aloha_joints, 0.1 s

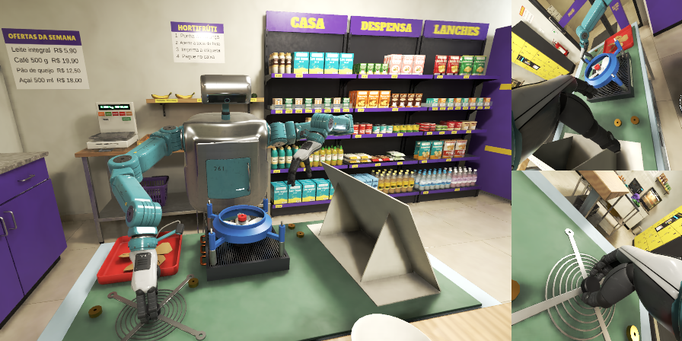R joints 90 30 -87 56 61 -49 37, 729 -254 808, 0 0 -100, 100 -1 0, 35, tips 15 18 124, 24 68 125, 6 67 126. L joints 136 78 -109 130 107 -59 -4, 418 235 995, 0 0 -100, -57 82 0, 96, tips 15 12 123, 24 -106 124, 6 -106 126. Torso joints 212. Base. Camera 1263 -117 1291, -94 20 -28, 21 98 -1
[2.369, 1.354, -1.896, 2.263, 1.865, -1.034, -0.078, 1.00, 0.015, 0.012, 0.123, 0.024, -0.106, 0.124, 0.006, -0.106, 0.126, 1.568, 0.519, -1.527, 0.979, 1.072, -0.856, 0.641, 0.36, 0.015, 0.018, 0.124, 0.024, 0.068, 0.125, 0.006, 0.067, 0.126, 0.212, 0.000, 0.000, 0.000]

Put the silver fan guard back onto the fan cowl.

[2.369, 1.354, -1.896, 2.263, 1.865, -1.034, -0.078, 1.00, 0.015, 0.012, 0.123, 0.024, -0.106, 0.125, 0.006, -0.107, 0.126, 1.568, 0.520, -1.527, 0.981, 1.072, -0.857, 0.642, 0.34, 0.015, 0.018, 0.124, 0.024, 0.063, 0.125, 0.006, 0.069, 0.125, 0.212, 0.000, 0.000, 0.000]
